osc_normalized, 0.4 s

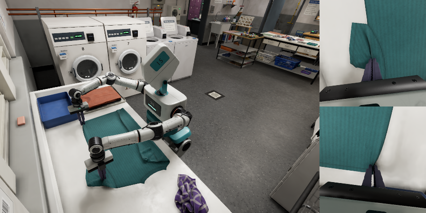R 601 -271 864, 1 0 -100, 100 1 1, 7. L 635 249 865, 0 0 -100, -100 -1 0, 2. Base. Camera 738 839 1731, -51 -65 -57, -81 59 6

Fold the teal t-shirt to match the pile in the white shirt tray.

[-0.034, 0.002, 0.096, -0.005, -0.019, 0.000, 0.88, -0.057, 0.001, 0.132, -0.005, -0.039, -0.001, 0.98, 0.000, 0.000, 0.000]
